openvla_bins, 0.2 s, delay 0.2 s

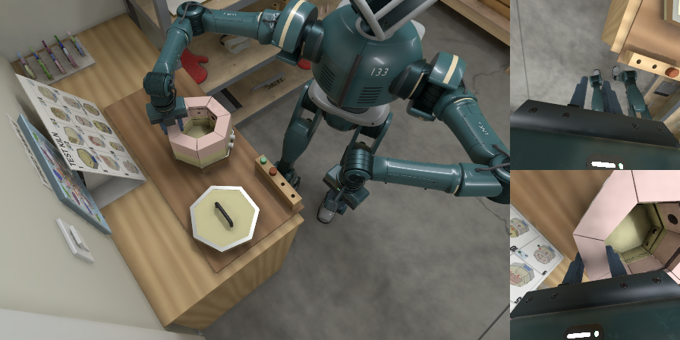R -263 -133 1082, -2 46 89, 96 -25 15, 39. L 231 87 949, -2 46 89, -65 -68 34, 27. Base. Camera 1872, 2 -46 -89

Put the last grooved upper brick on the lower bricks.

128 128 128 128 128 128 117 128 128 128 128 128 128 62 128 128 128
